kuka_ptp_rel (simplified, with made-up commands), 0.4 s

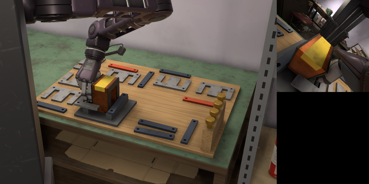R joints 68 61 -105 98 109 -72 -120, 314 -249 55, 0 -1 -100, -84 54 0, 34, tips 13 15 105, 21 61 105, 6 61 105, -8 36 47, -18 35 43. Torso joints 743. Base. Camera -756 -202 700, 85 -15 -51, -17 -98 1

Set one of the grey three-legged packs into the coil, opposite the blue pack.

PTP_REL {A1 -0.25, A2 -0.30, A3 0.02, A4 -0.57, A5 0.05, A6 0.10, A7 -0.32}
GRIP(34.2)
SET_thumb({thumb_x -3.6, thumb_y -40.2, thumb_z 15.0})
SET_index({index_x 2.4, index_y 20.7, index_z 5.5})
SET_middle({middle_x 1.6, middle_y 20.9, middle_z 7.6})
